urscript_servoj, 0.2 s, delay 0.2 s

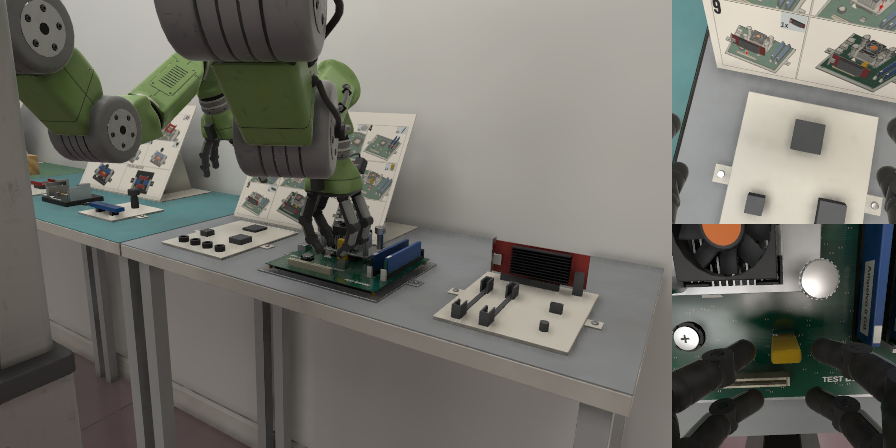R joints -28 -14 53 64 133 126 -106, 450 -11 941, 6 -2 -100, 0 -100 2, 34, tips 18 -25 146, 18 25 146, -18 22 146, -18 -22 146. L joints 17 -4 36 86 145 114 -134, 565 335 1020, 42 8 -90, 18 -98 0, 126, tips 19 74 146, 18 -74 146, -18 -74 146, -18 74 146. Torso joints 840. Base. Camera -232 -488 1192, 79 56 -25, 58 -82 1
servoj([-0.4950, -0.2369, 0.9227, 1.1234, 2.3205, 2.1945, -1.8583]) # right
rq_move(185) # right
set_thumb([0.018, -0.025, 0.146]) # right
set_index([0.018, 0.025, 0.146]) # right
set_middle([-0.018, 0.022, 0.146]) # right
set_ring([-0.018, -0.022, 0.146]) # right
servoj([0.3022, -0.0661, 0.6320, 1.4994, 2.5383, 1.9875, -2.3345]) # left
rq_move(0) # left
set_thumb([0.019, 0.074, 0.146]) # left
set_index([0.018, -0.074, 0.146]) # left
set_middle([-0.018, -0.074, 0.146]) # left
set_ring([-0.018, 0.074, 0.146]) # left
set_torso([0.840])
set_base([0.000, 0.000, 0.0000])

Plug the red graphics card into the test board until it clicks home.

servoj([-0.4958, -0.2512, 0.9769, 1.1228, 2.2795, 2.2590, -1.9002]) # right
rq_move(189) # right
set_thumb([0.018, -0.024, 0.147]) # right
set_index([0.018, 0.024, 0.147]) # right
set_middle([-0.018, 0.023, 0.146]) # right
set_ring([-0.018, -0.023, 0.146]) # right
set_thumb([0.019, 0.074, 0.147]) # left
set_base([0.000, 0.000, -0.0002])
